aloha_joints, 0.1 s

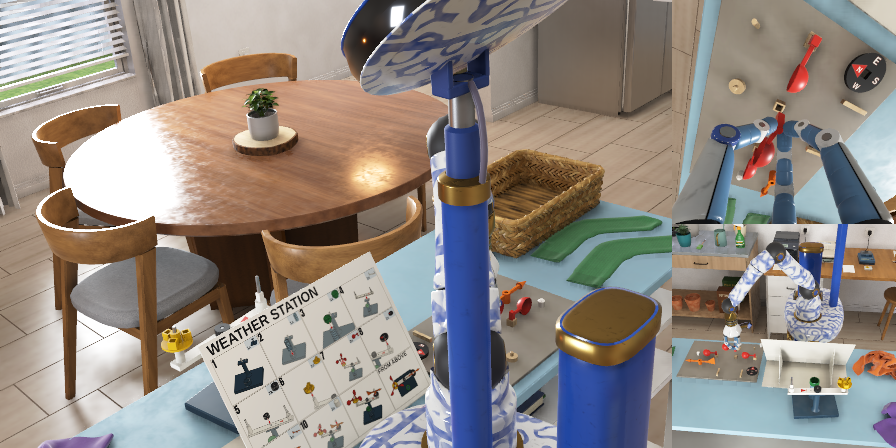R joints 48 34 -8 105 7 41 -56, 328 -375 92, 0 0 -100, 100 -8 0, 5, tips 0 -17 146, 6 4 146, -6 4 146. Torso joints 584. Base. Camera -594 828 1048, 67 -60 -43, -70 -71 -10
[0.837, 0.599, -0.146, 1.826, 0.127, 0.722, -0.975, 0.03, 0.000, -0.017, 0.146, 0.006, 0.004, 0.146, -0.006, 0.004, 0.146, 0.584, 0.000, 0.000, 0.000]

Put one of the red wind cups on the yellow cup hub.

[0.752, 0.475, -0.213, 1.841, 0.120, 0.838, -0.773, 0.00, 0.000, -0.006, 0.141, -0.006, -0.004, 0.138, 0.008, -0.005, 0.138, 0.584, 0.000, 0.000, 0.000]
